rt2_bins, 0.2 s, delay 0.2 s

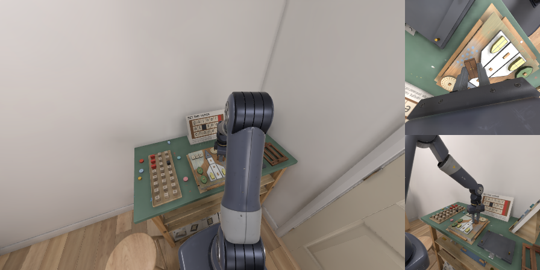R 468 -160 76, 0 0 -100, -84 54 0, 23. Base. Camera 20 123 702, 71 -26 -65, -35 -94 0

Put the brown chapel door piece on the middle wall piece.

0 120 134 128 128 128 98 255 128 128 128
